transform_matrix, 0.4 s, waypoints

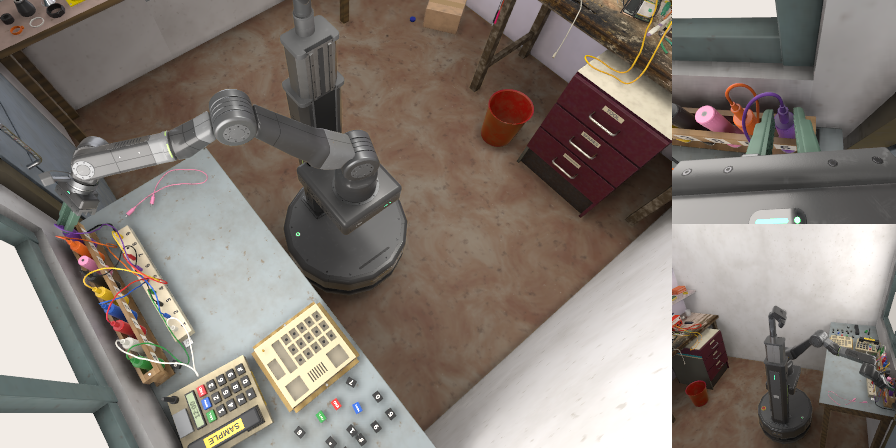R -195 -791 150, 15 -78 -61, -98 -18 -1, 21. Base. Camera 617 -469 1155, -34 23 -91, 60 80 -2
matrix: 0.102 -0.984 0.148 -0.195 -0.602 -0.179 -0.778 -0.791 0.792 -0.010 -0.610 0.150; gripper: 0.021
base: 0.000 0.000 0.000

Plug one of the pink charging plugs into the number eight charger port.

matrix: -0.249 -0.963 0.102 -0.218 -0.655 0.090 -0.750 -0.664 0.713 -0.253 -0.654 0.180
